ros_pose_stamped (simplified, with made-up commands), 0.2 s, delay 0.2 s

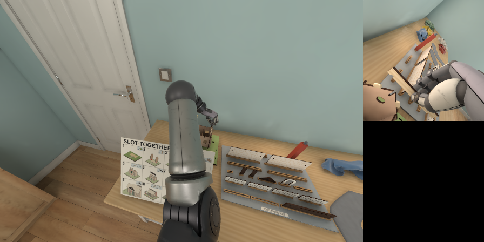R 43 -651 204, -19 1 -98, -98 5 19, 0, tips 13 34 104, 20 46 105, 5 46 105, -9 36 47. Base. Head -75 40. Camera 72 -85 677, 20 -74 -64, -96 -27 0
pose: {position: {x: 0.0426, y: -0.6513, z: 0.2045}, orientation: {x: 0.687, y: -0.721, z: -0.071, w: 0.065}}
gripper: {position: 0.0000}
thumb: {thumb_x: 0.0130, thumb_y: 0.0341, thumb_z: 0.1039}
index: {index_x: 0.0204, index_y: 0.0457, index_z: 0.1050}
middle: {middle_x: 0.0052, middle_y: 0.0459, middle_z: 0.1047}
ring: {ring_x: -0.0087, ring_y: 0.0357, ring_z: 0.0473}
base: {forward: 0.0000, left: 0.0000, turn_left: 0.000}
head: {pan: -1.301, tilt: 0.698}

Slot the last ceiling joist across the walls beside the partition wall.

pose: {position: {x: 0.0771, y: -0.6720, z: 0.1664}, orientation: {x: 0.698, y: -0.710, z: -0.070, w: 0.065}}
thumb: {thumb_x: 0.0148, thumb_y: 0.0488, thumb_z: 0.0982}
index: {index_x: 0.0179, index_y: 0.0373, index_z: 0.1014}
middle: {middle_x: 0.0046, middle_y: 0.0385, middle_z: 0.1009}
ring: {ring_x: -0.0087, ring_y: 0.0357, ring_z: 0.0472}
base: {forward: -0.0001, left: 0.0000, turn_left: 0.000}
head: {pan: -1.299, tilt: 0.699}
